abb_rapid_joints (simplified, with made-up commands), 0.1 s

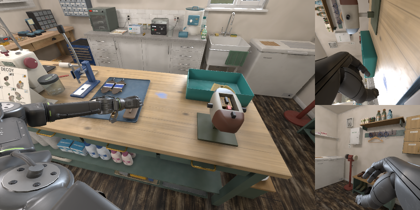R joints -15 37 19 131 -2 -53 82, 487 -413 1079, 79 8 -61, 45 -75 48, 34, tips 12 16 104, 20 62 105, 5 62 105, -8 33 55, -18 32 50. L joints 47 82 -73 102 16 2 7, 551 379 990, 75 20 -63, -40 90 -20, 18, tips 13 -18 104, 13 -60 105, 5 -37 62, -8 -34 56, -18 -33 50. Torso joints 796. Base. Head 27 42. Camera 126 38 1472, 66 33 -67, 45 -89 0
T_ROB_R: MoveAbsJ [-15.4,36.8,18.9,131.3,-1.8,-52.8,81.6], v10, fine, tool0;
T_ROB_R: g_MoveTo 33.6;
T_ROB_R: Set_thumb [12.2,16.0,104.4];
T_ROB_R: Set_index [20.3,62.3,104.8];
T_ROB_R: Set_middle [5.3,62.1,105.0];
T_ROB_R: Set_ring [-8.3,33.4,55.0];
T_ROB_R: Set_little [-18.0,32.3,49.7];
T_ROB_L: MoveAbsJ [47.3,81.6,-73.0,102.5,15.7,2.0,6.8], v10, fine, tool0;
T_ROB_L: g_MoveTo 17.6;
T_ROB_L: Set_thumb [12.7,-18.3,104.3];
T_ROB_L: Set_index [12.8,-60.2,105.3];
T_ROB_L: Set_middle [5.4,-36.7,62.5];
T_ROB_L: Set_ring [-8.4,-33.9,55.6];
T_ROB_L: Set_little [-18.1,-32.6,50.2];
Set_torso [795.9];
Set_base [0.0,0.0,0.0];
Set_head [26.9,42.4];

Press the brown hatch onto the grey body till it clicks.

T_ROB_R: g_MoveTo 33.5;
T_ROB_R: Set_thumb [12.0,15.4,104.4];
T_ROB_R: Set_index [20.2,62.3,104.8];
T_ROB_R: Set_middle [6.1,62.4,105.0];
T_ROB_R: Set_ring [-8.4,33.4,55.1];
T_ROB_R: Set_little [-17.4,32.2,48.8];
T_ROB_L: MoveAbsJ [57.4,83.0,-87.9,93.1,2.2,11.9,8.9], v600, fine, tool0;
T_ROB_L: Set_thumb [12.9,-17.9,104.5];
T_ROB_L: Set_index [12.7,-60.3,105.2];
T_ROB_L: Set_middle [5.3,-37.0,62.9];
T_ROB_L: Set_ring [-7.7,-34.0,55.7];
T_ROB_L: Set_little [-18.0,-32.6,50.8];
